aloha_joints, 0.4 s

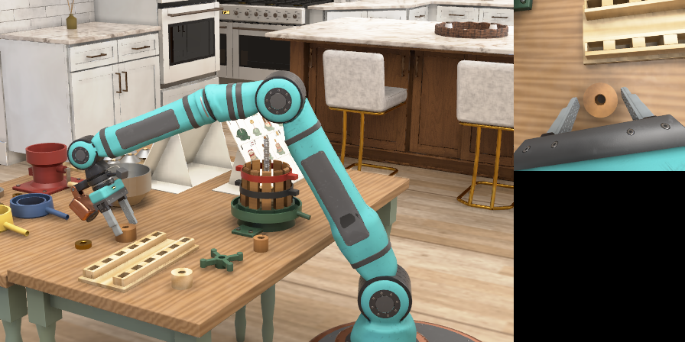R joints -13 24 89 5 95 10, 743 180 38, -47 -3 -88, -5 100 0, 76. Camera -358 1987 798, 35 -89 -28, -93 -37 0
[-0.232, 0.414, 1.545, 0.082, 1.661, 0.169, 0.69]

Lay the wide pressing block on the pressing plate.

[-0.231, 0.419, 1.556, 0.083, 1.645, 0.171, 0.33]
